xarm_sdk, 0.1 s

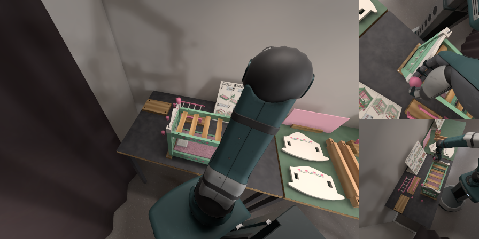R 315 -396 338, 42 -43 -80, -56 57 -60, 23, tips 15 28 124, 22 66 125, 4 66 126. Base. Camera 9 138 895, 57 -29 -77, -45 -89 0
arm.set_servo_cartesian([315.1, -396.2, 337.9, -143.1, 0.0, -135.9])
arm.set_gripper_position(203)
arm.move_thumb(15.1, 28.0, 124.3)
arm.move_index(21.8, 66.0, 125.3)
arm.move_middle(3.5, 65.9, 125.6)
base.move(0.0, 0.0, 0.0)

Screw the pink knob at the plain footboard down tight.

arm.set_servo_cartesian([314.1, -396.1, 338.3, -143.1, 0.0, -135.1])
arm.set_gripper_position(71)
arm.move_thumb(15.1, 35.9, 122.3)
arm.move_index(21.3, 62.0, 123.8)
arm.move_middle(4.0, 62.4, 124.2)
